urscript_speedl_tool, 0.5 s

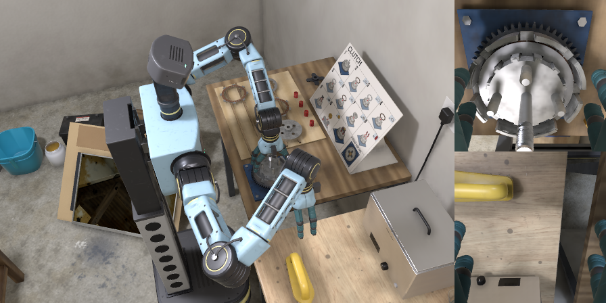R 115 1084 680, 0 100 0, -23 0 97, 112, tips 19 -66 131, 19 66 131, -19 66 131, -19 -66 131. L 53 1247 1005, 1 100 0, 97 -1 24, 109, tips 19 63 132, 19 -62 132, -19 -63 132, -19 63 132. Base. Camera 1335, -6 76 65, 100 8 0

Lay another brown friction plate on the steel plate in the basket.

speedl(in_tool([0.000, 0.001, 0.000, 0.00, 0.00, 0.00]), a=5) # right
rq_move(0) # right
set_thumb([0.000, 0.000, 0.000]) # right
set_index([0.000, 0.000, 0.000]) # right
set_middle([0.000, 0.000, 0.000]) # right
set_ring([0.000, 0.000, 0.000]) # right
speedl(in_tool([0.215, 0.081, -0.001, 0.00, -0.01, 0.27]), a=5) # left
rq_move(0) # left
set_thumb([0.000, 0.006, -0.002]) # left
set_index([0.000, -0.008, -0.002]) # left
set_middle([0.000, -0.005, -0.002]) # left
set_ring([0.000, 0.004, -0.002]) # left
set_base([0.000, 0.000, 0.000])
